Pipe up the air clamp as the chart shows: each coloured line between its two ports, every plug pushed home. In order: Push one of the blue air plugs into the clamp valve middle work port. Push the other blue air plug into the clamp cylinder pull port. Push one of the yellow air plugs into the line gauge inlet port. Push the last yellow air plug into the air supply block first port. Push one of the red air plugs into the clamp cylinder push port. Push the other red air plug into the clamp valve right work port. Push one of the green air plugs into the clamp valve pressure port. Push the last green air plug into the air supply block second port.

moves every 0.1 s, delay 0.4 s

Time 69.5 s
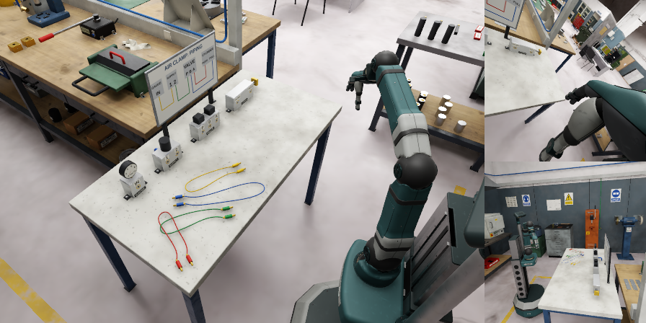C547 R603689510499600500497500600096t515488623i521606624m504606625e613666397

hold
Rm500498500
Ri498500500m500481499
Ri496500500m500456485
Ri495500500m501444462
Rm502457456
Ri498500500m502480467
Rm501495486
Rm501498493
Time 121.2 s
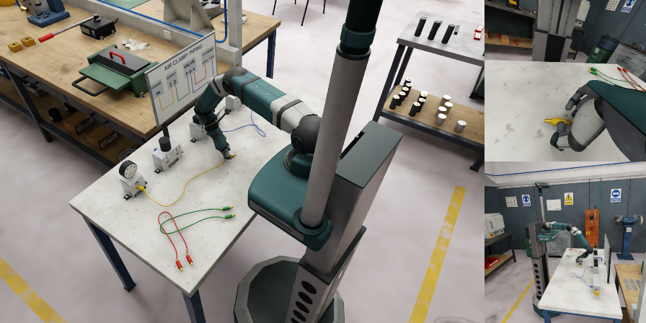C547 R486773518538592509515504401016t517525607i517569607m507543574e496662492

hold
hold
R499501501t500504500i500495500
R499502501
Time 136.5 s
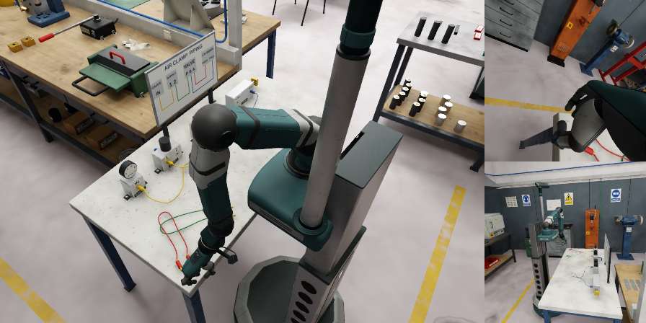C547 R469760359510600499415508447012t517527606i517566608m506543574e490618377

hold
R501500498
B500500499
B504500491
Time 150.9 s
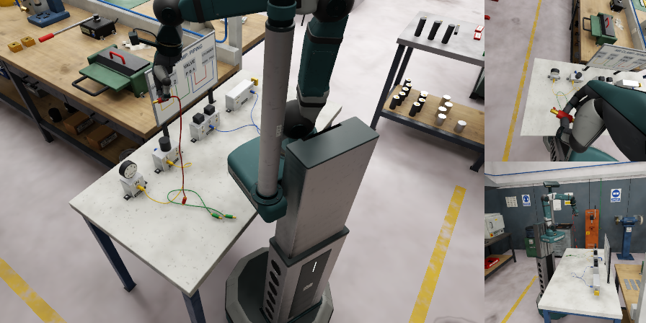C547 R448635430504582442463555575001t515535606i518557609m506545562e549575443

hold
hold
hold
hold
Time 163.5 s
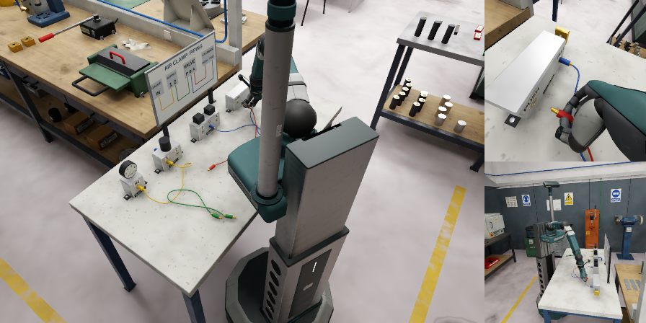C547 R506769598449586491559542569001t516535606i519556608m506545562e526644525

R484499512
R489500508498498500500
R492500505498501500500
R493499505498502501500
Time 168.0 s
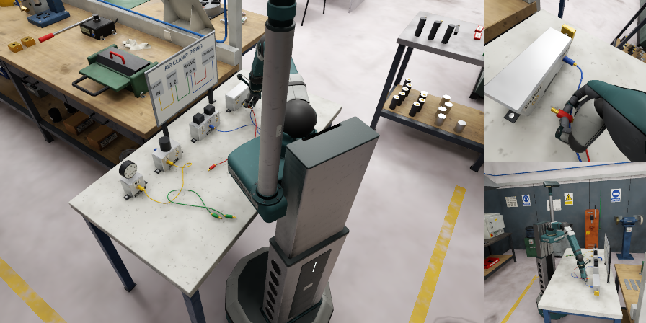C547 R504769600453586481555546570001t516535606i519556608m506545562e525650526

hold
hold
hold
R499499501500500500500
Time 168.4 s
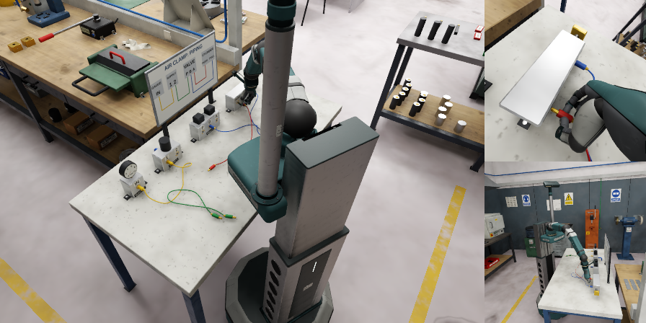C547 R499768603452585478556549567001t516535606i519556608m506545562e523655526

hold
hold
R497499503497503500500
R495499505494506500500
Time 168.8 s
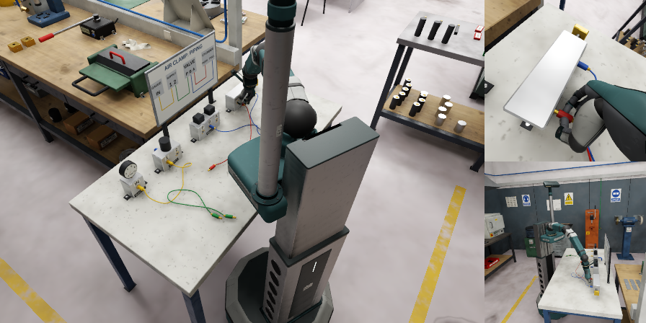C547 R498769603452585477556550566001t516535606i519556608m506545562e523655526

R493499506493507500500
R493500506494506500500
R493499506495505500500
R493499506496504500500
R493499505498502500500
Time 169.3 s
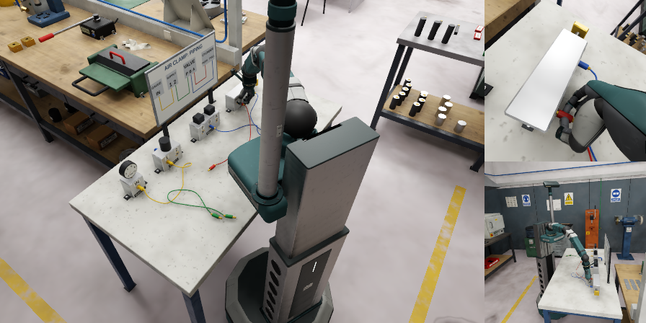C547 R497768604451583475560553560001t515535606i519556608m506545562e522660526

R495499504499501500500
hold
hold
R499499502500500500500t506515491i503485490
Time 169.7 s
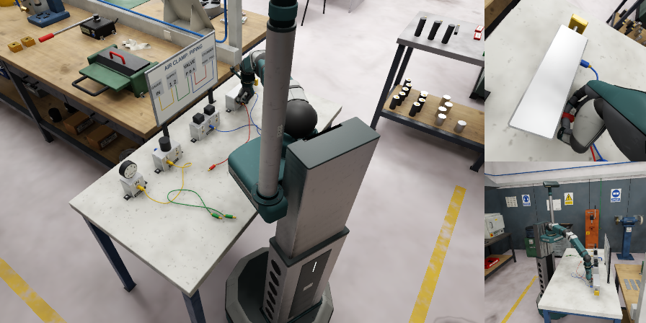C547 R495768605449582473564557551001t513535606i519556608m506545562e522667525

R502499500t502505497i501494497
R502499499t500499500i500501500
R504497499500501500500t500497500i500503500
R513490496500502500500t500495500i500505500
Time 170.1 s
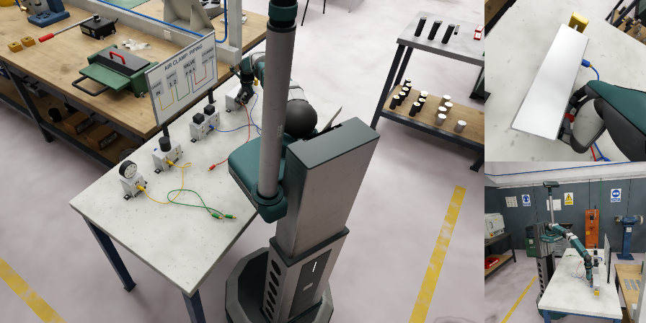C547 R495768605449582473564557551000t513535606i519556608m506545562e522667525

R525482491501503500500t502491501i499510499m500499505
R540478481503503500500t503494500i499508499m500498507
R551478471505503500500t504497500i499505499m500499508
R557480465506502500500i499500500m500500507
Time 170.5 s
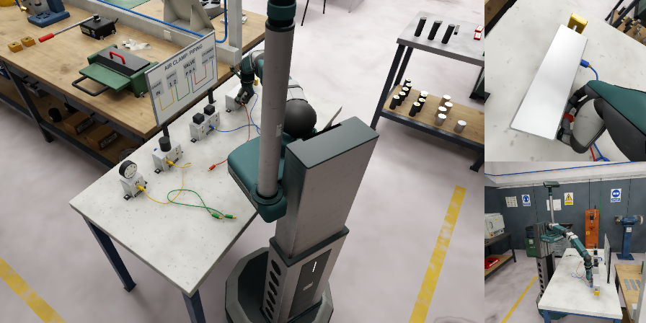C547 R497767605449582473565557550004t513533606i519559609m506545562e523662526

R558483461507501499500m500500505
R558487459508501498500
R559489458509501497500
R559490457510501496500m500500501
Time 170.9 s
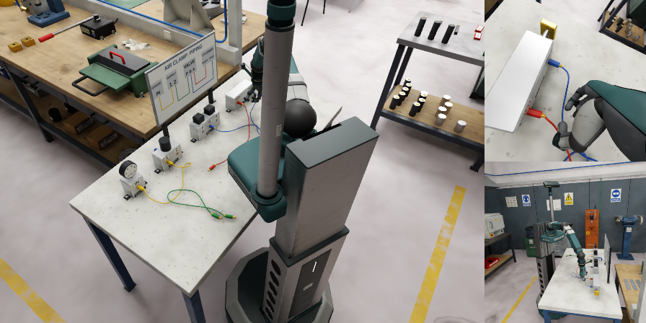C547 R514759596447583481567554551014t516527606i518567608m506543570e532636524

R558491457510501495500
R557491457509502494500
R557492456509503493500
R558493456509504492500
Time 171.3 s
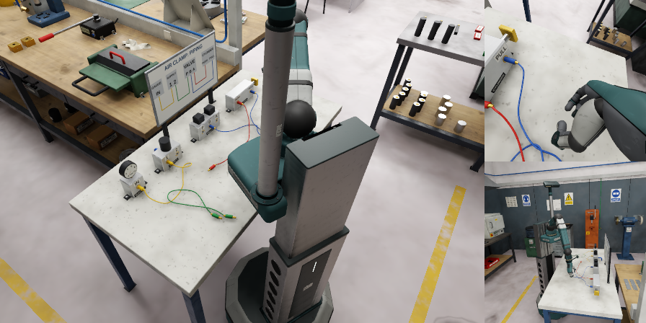C547 R539753580450586493570545556013t517527606i517566608m506543573e546619517

R558493456508505491500
R557494456507506491500
R557495455506508490500
R557495456505509491500
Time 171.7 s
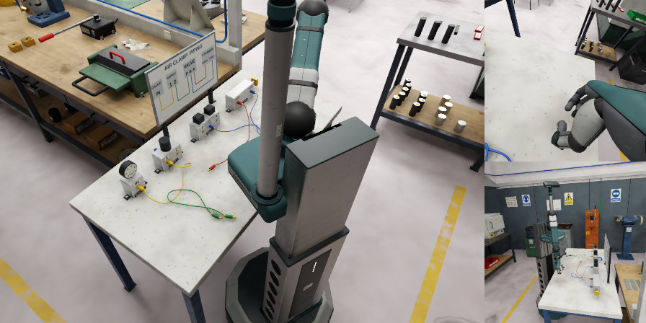C547 R563749562458590508575529559013t517527606i517566608m506543574e560610509

R556495457504510491500
R550496462502510493500
R540498469501509495500
R524499482500506497500
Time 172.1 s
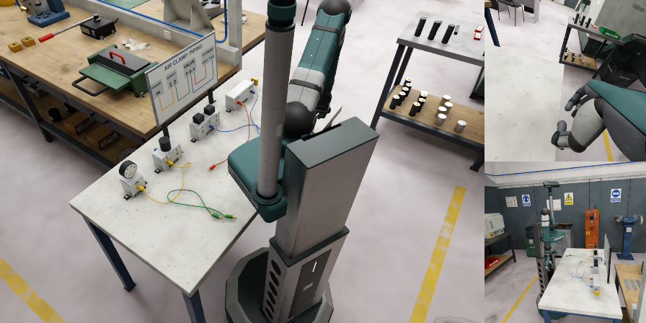C547 R587746544472593521583513553013t517527606i517566608m506543574e574608500

R510500492
hold
hold
R501501500500500500500
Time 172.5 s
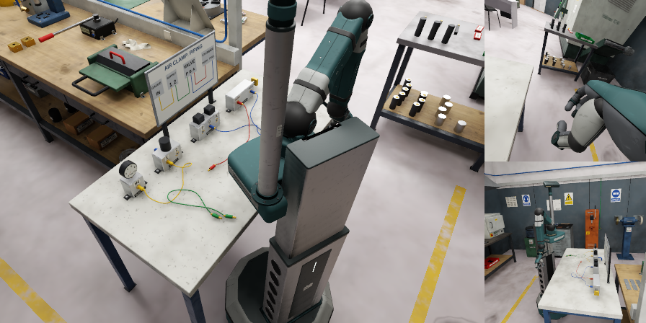C547 R606745530483595528591503542013t517527606i517566608m506543574e584607493

hold
B500500502
B500500507
B501500516
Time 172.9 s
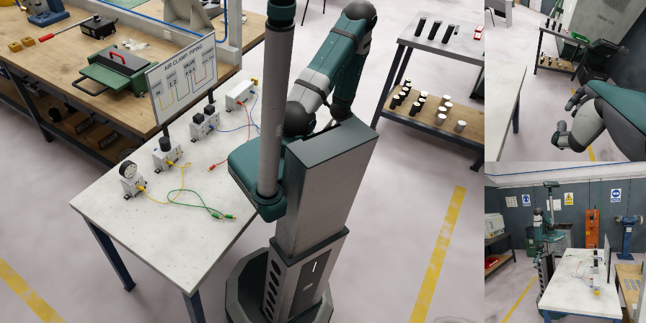C547 R607745529484595528591503542013t517527606i517566608m506543574e584607493

B501500525
B501500533
R499500500 B501500540
B501500548
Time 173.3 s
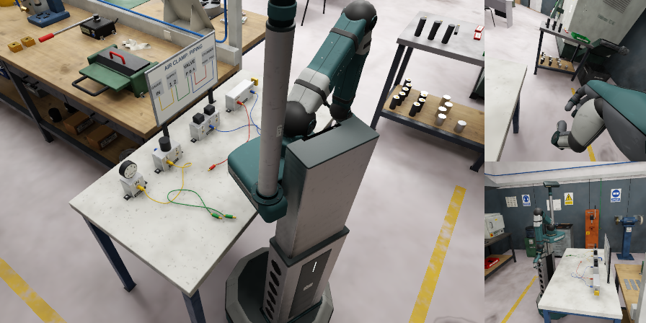C547 R606745530484595527590503543013t517527606i517566608m506543574e583608494

B501500555
B501500561
B502500566
B502500571
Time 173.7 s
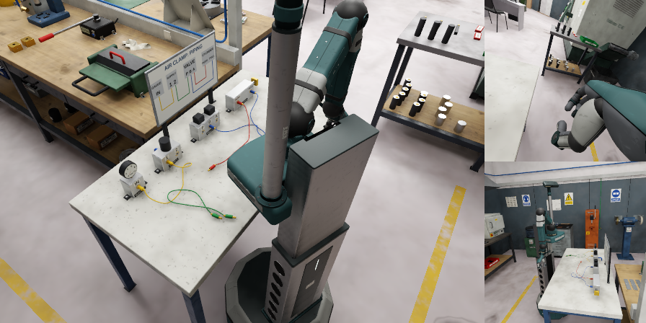C547 R594745536481595526585503552013t517527606i517566608m506543574e575608498

R499500501 B502500576
B501500579
B501500582
B502500584
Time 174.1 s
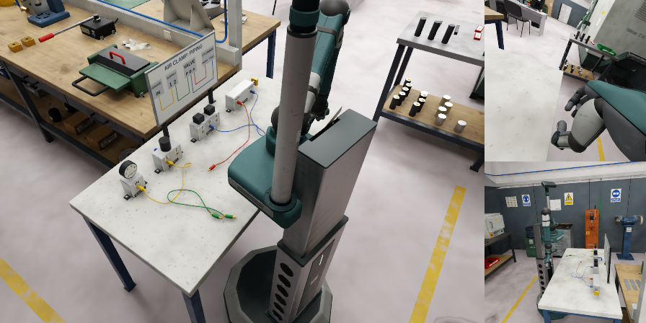C547 R573745544476595522574503567013t517527606i517566608m506543574e560608503

B502500585
B502500584
B502501584
R500499499 B502501582
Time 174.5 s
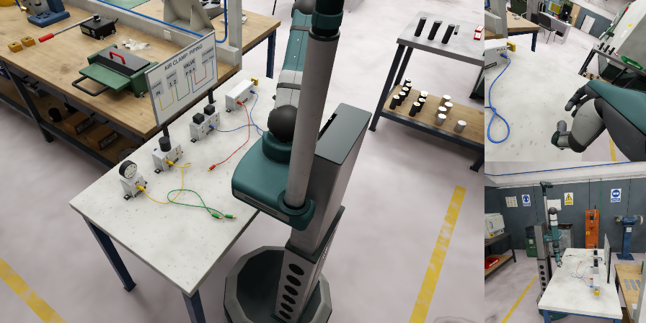C547 R545745548472595515556503583013t517527606i517566608m506543574e542608505

B501501579
B501501576
B502501572
B502501567
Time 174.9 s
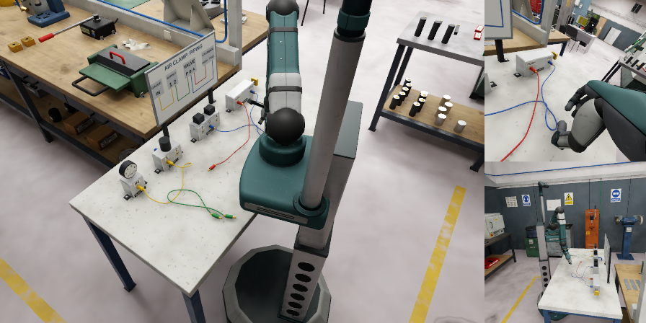C547 R515745544469595508534503594013t517527606i517566608m506543574e523608502

B501501561
R500500500 B501501555
B501501548
R500500500 B500501541
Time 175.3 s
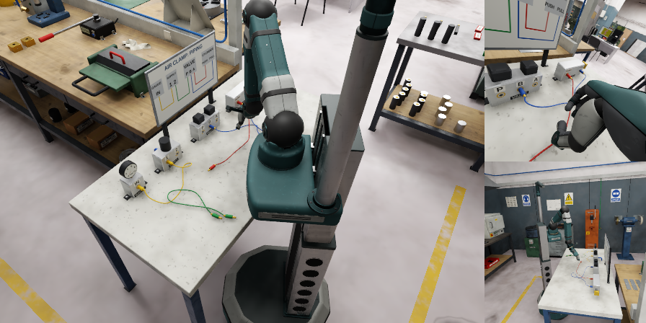C547 R490745535468595501513503599013t517527606i517566608m506543574e507607496

B500501533
R501500501 B500501526
B500501516
B500501508
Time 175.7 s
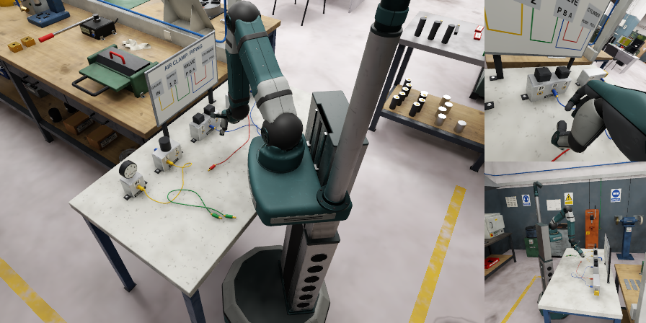C547 R474745526468595496497503600013t517527606i517566608m506543574e498607490

B496501507
B487501514
B474500530
R502499500 B463499549
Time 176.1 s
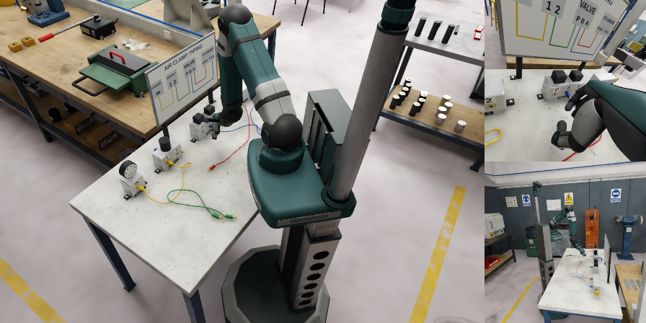C547 R467745521469595494490503599013t517527606i517566608m506543574e495608488

B453497564
R500500499 B445496573
B439495578
B435494581
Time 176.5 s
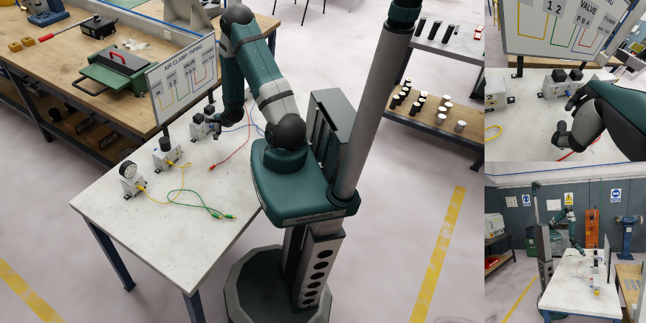C547 R471745520469595493486503599013t517527606i517566608m506543574e501607487

B432494583
B433493580
B437494575
R499500500 B443494566
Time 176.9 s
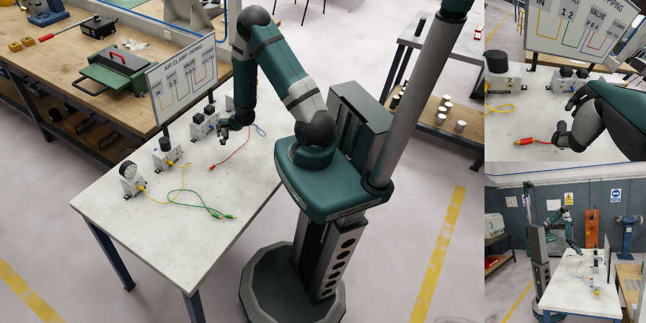C547 R478745510471595487468503595013t517527606i517566608m506543574e514608484

B450495556
B459496544
R499500500 B470497529
R499500500 B483498515
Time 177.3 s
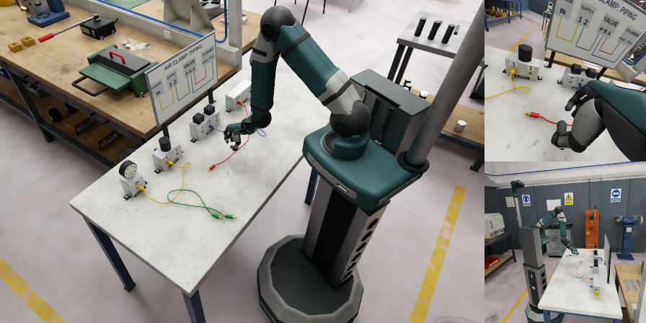C547 R489745501474595481447503585013t517527606i517566608m506543574e529608483

R499501500
hold
hold
hold
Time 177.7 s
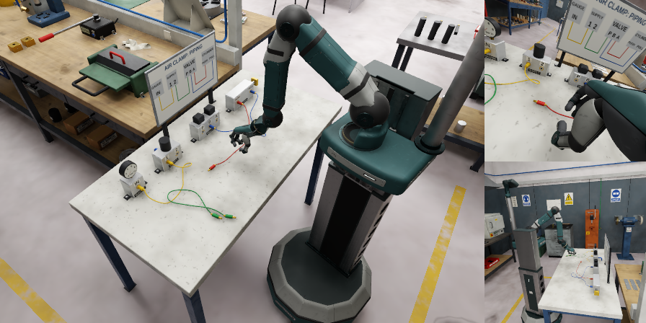C547 R496745498477595477437503577013t517527606i517566608m506543574e537607485

hold
hold
R489505503 B500500500
R478511507500499500500
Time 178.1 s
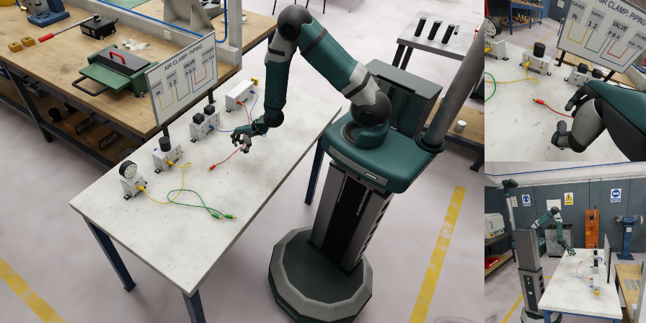C547 R496745498477595478437503578013t517527606i517566608m506543574e537608486

R468518510
R462523512500498500500
R460527513
R462528512500499500500
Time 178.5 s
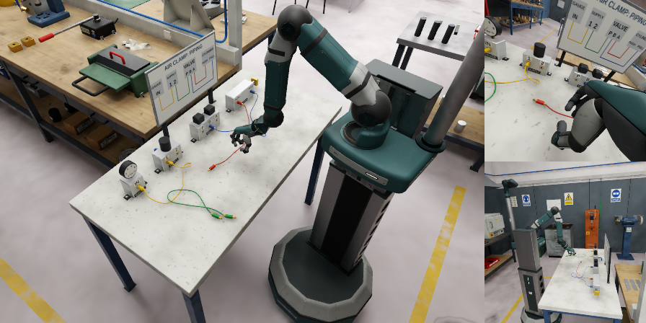C547 R493746499477595478437503578013t517527606i517566608m506543574e535610486

R473528509500499500500
R484524506
R493514503
hold
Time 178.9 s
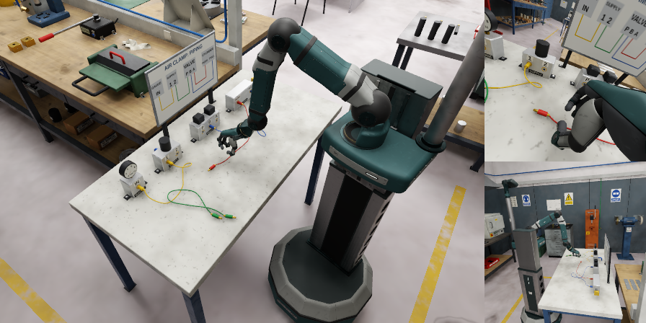C547 R477757504478595477435504576013t517527606i517566608m506543574e528623488

hold
hold
R494510494500498500500
R488519489500497500500
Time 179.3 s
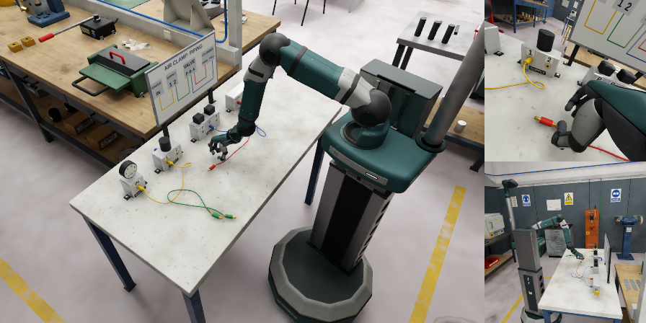C547 R471765506479595477435504576013t517527606i517566608m506543574e525630489

R490525490500497500500
R494524494501498500500
R498520497
R500514499
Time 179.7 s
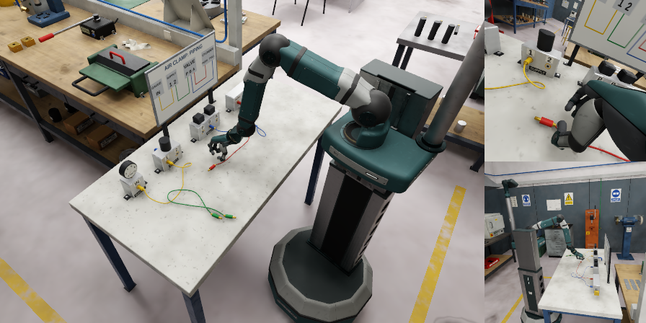C547 R469767504479595476433504574013t517527606i517566608m506543574e523634488

R500507500
hold
hold
hold
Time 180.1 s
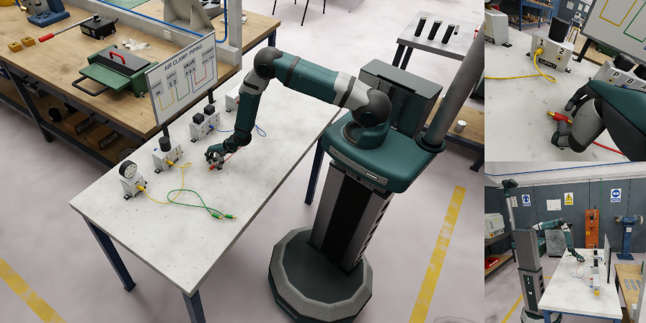C547 R467777502480595476431504573013t517527606i517566608m506543574e520642487

R500501499500500500500t501505500i501495500
R500502499
R500502499i501495500
Ri500495500
Rt500501500i500495500
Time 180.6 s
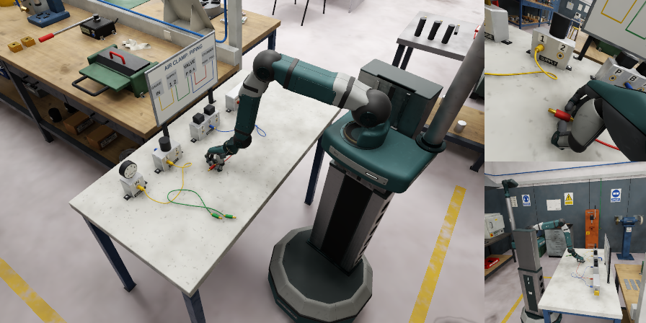C547 R467778502480595476431503573012t517528606i517566608m506543574e520643487

Rt499498500i500495500
Rt500498500i500499500
Rt500507497i501494496m500500499
Rt502515493i503487491m500500497
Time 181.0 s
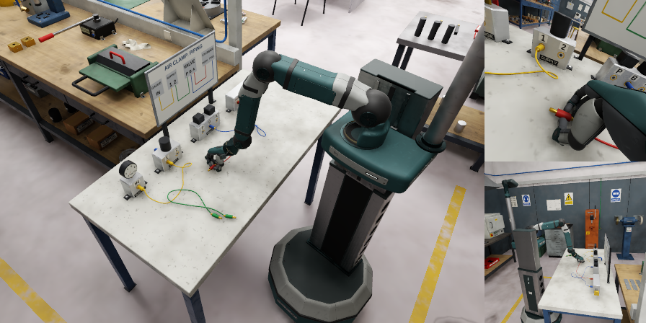C547 R467778502479595476431503573004t518532606i518559608m506543574e520643487

Rt502521489i504482487
Rt502517491i503485490m500500497
Rt501514493i502487493m500500497
Rt501509496i502490496m500500497
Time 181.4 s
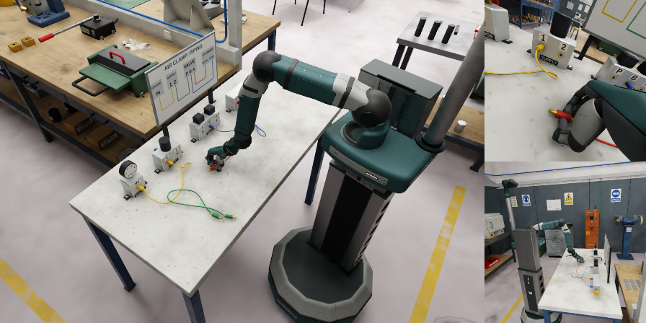C547 R467778502480595476431503573002t518533606i519557607m506543573e520643487

Rt501507496i501491496m500500497
Rt501508496m500500497
R500498500m500500497
R501487501500501500500
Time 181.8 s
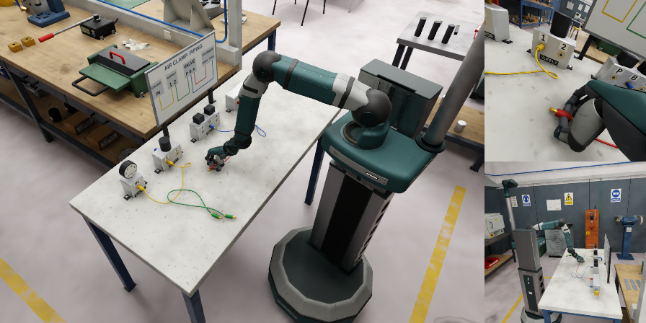C547 R467778502480595476431503573001t518534606i521556607m506543569e520643487

R502472504498503500500m500500497
R507458513492512499500
R515453524486522497500t501509495i500490495m500501498
R523460537480532496500t502512493i501489493
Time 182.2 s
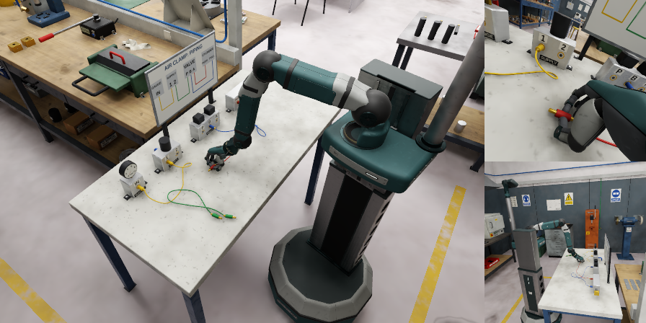C547 R467776502479595476432504573001t518534606i520556608m506543566e521641487

R528472548477540496500t502514492i501487492m500502499
R530486553477544496500t502516491i503485491
R529496554478545495500t502517489i503484489
R529507556479546495500t502519488i503482488
